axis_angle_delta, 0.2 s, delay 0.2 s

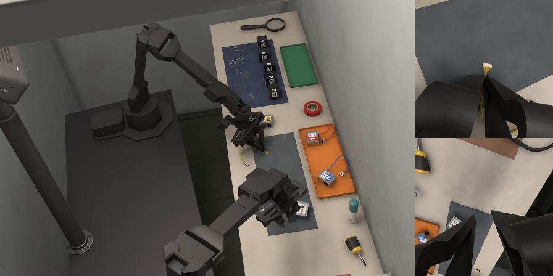R 401 -196 153, 7 4 -100, -89 -45 -8, 22. L 429 199 14, 31 -30 -90, -68 -73 0, 3. Camera 203 -1044 1449, 3 68 -73, 97 -19 -14

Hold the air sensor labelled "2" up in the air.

right position: 0.0 0.0 0.0; rotation: -0.43 0.32 0.84 0.1
left position: -0.2 -1.7 0.5; rotation: -0.12 0.12 -0.99 1.5; gripper: 0.2
